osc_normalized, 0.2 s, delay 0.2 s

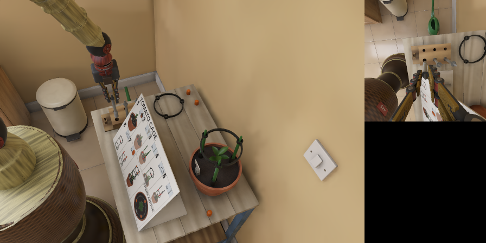R 464 89 902, 1 1 -100, 90 -44 1, 16. Base. Camera 104 -633 1838, 42 39 -82, 72 -70 4

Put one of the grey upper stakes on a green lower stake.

[-0.004, -0.173, 0.239, 0.000, 0.000, 0.000, 1.00, 0.000, 0.000, 0.000]
